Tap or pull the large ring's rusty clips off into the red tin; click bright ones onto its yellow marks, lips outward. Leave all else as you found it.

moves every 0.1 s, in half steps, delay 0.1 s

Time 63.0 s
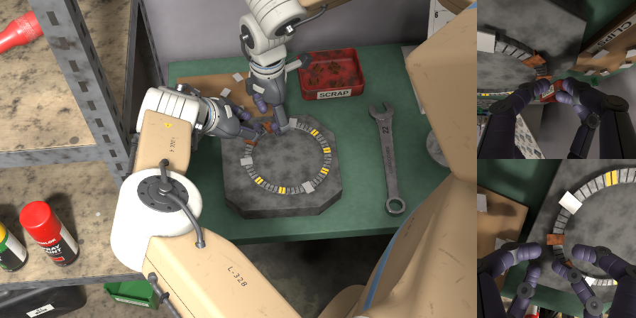C556 R504704411501600500544499410032t500476630i500524631e556615417 L496701410548574547437491578014t500515646i500485647e473630322

hold
hold
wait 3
R504498499
hold
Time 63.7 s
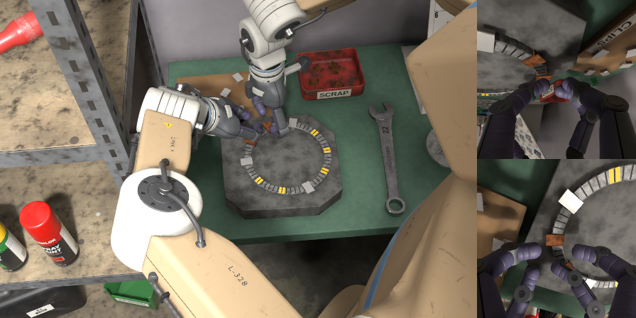C556 R504705411500600500544500410032t500476630i500524631e555616417 L496701410548574547437491577014t500515646i500485647e473630321

R503498499
hold
hold
R503510499
R504522499 L503498497
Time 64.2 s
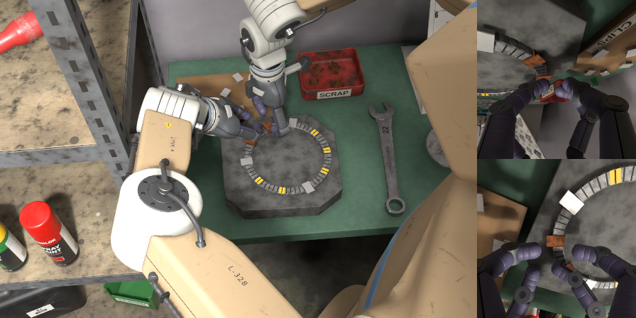C556 R504705412500600500544500410032t500476630i500524631e555616417 L496701410548574547437491577014t500515646i500485647e473630321

R505524498
R503518497t500502500
R503512497t500506499i500495498
R503508499t500502500i500497500
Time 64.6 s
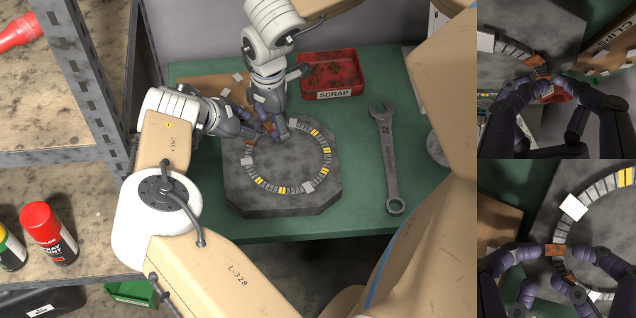C556 R505710412500600500544500410031t500476630i500524631e555619418 L496701410548574547437491577014t500515646i500485647e473630321

Rt500505498i500493497
Rt500508496i500487494
R501500496t500512494i500482490
Rt500513494i500482490
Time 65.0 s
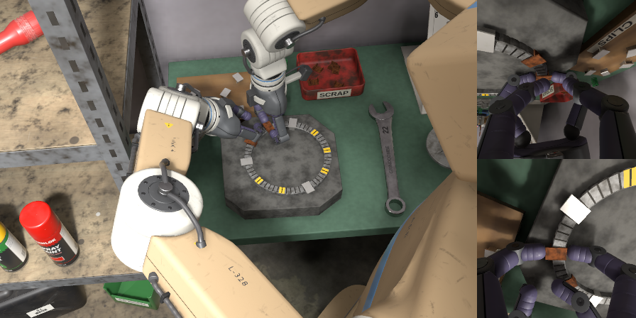C556 R505711412500600500544500410019t500482628i500517628e555620418 L496701410548574547437491577014t500515646i500485647e473630321

Rt500512494
R503498497t500514494i500480490
Rt500515493
Rt500515492
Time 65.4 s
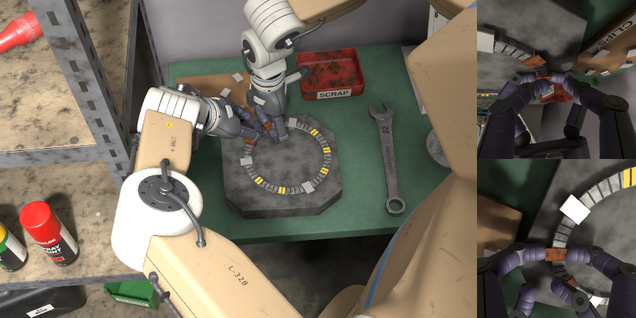C556 R505711412500600499544499410016t500483628i500516627e555620418 L496701410548574547437491577014t500515646i500485647e473630321

Rt500515492i500482492
L501500496
L501502496
R503498497 L501506498
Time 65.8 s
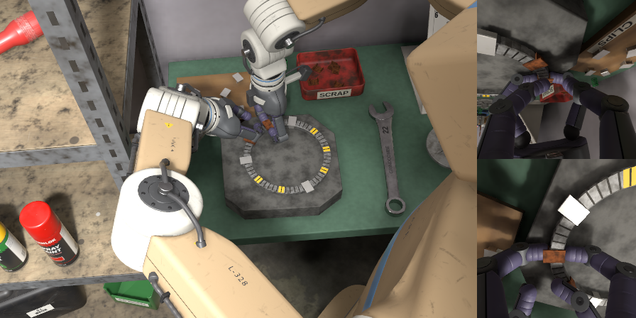C556 R505711412500600500544500410012t500486629i500514627e555620418 L496702410548574547437491578014t500515646i500485647e473630321

R503494497 L503512499
R503490497 L503514497
R503486499 L501514496
R501480498t500515489i500482490 L501518496
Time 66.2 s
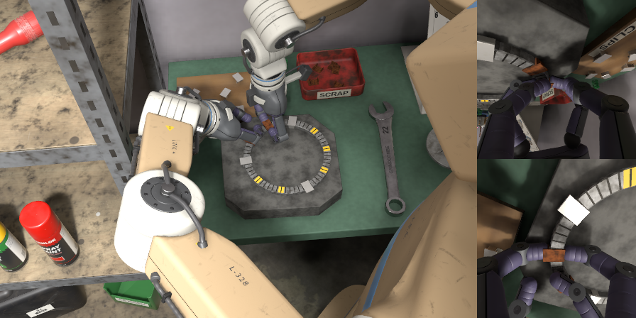C556 R505711412500600499544499410012t500485630i500513628e555620418 L496703410548574547438491578013t500515646i500486646e473632322

R501476498t500518487i500480489 L499520496
R501472498t500519487i500479487 L499520496i500497503
R503482499 L501516498
R502486501 L499516497i500495504
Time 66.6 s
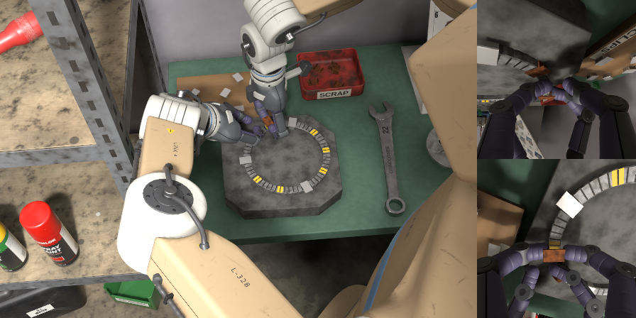C556 R505707411500600499544500410011t500486630i500513629e555618418 L496705410548574547438491578011t500515646i500488645e473633322

R502486501 Li500494504
L499512497i500493504
L499506497
Rt500517490 L499490496i500492504
